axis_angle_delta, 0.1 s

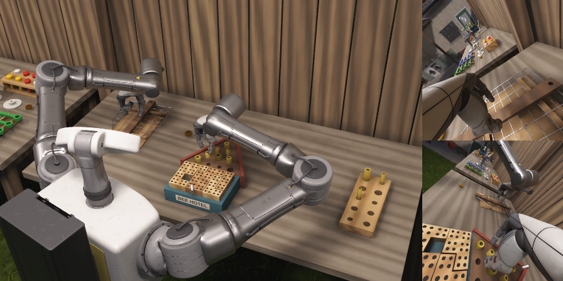R 554 78 117, 0 2 -100, 23 97 2, 15, tips 15 28 134, 16 73 135, 7 46 79, -11 44 70. L 614 484 70, 0 0 -100, 33 -94 0, 25, tips 14 -22 134, 17 -79 136, 6 -47 80, -11 -44 71. Base. Camera -511 -834 1188, 62 51 -60, 61 -79 -4

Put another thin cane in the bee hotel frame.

right position: 1.7 -5.4 0.2; rotation: -0.25 0.15 -0.96 2.6; gripper: 0.8; thumb: 0.0 0.1 0.0; index: 0.0 -0.1 0.0; middle: 0.0 0.1 0.2; ring: 0.0 0.0 0.1
left position: 0.0 -0.1 0.0; rotation: 0.91 0.41 0.05 0.1; gripper: 2.6; thumb: 0.0 0.0 0.1; index: 0.0 0.0 0.0; middle: 0.0 0.0 0.0; ring: 0.0 0.0 0.0
base: 0.0 0.0 0.0
